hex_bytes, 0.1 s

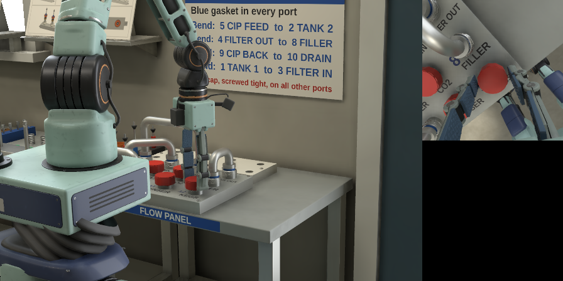R -47 460 1541, 0 100 0, 48 0 -88, 56. Base. Camera 527, -1 24 97, 100 2 0

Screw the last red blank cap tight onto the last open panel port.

8008008007F980358098B800800800
